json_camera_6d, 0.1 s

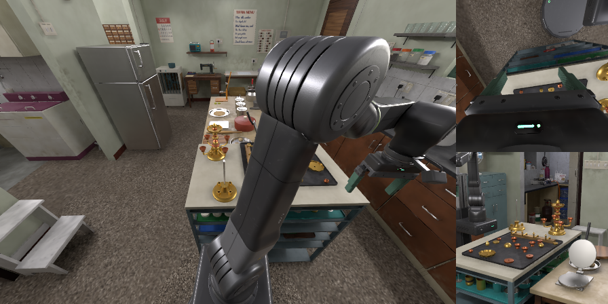R 436 114 466, 0 79 61, -100 -5 6, 110. Base. Camera 679, 0 -79 -61
{"arm": {"position": [0.436, 0.114, 0.466], "rotation": [-0.074, 0.611, -0.788, -0.997, -0.045, 0.058], "gripper": 0.110}, "base": [0.000, 0.000, 0.000]}

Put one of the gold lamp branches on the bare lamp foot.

{"arm": {"position": [0.435, 0.114, 0.466], "rotation": [-0.074, 0.612, -0.787, -0.997, -0.044, 0.059], "gripper": 0.110}, "base": [0.018, -0.025, 0.053]}
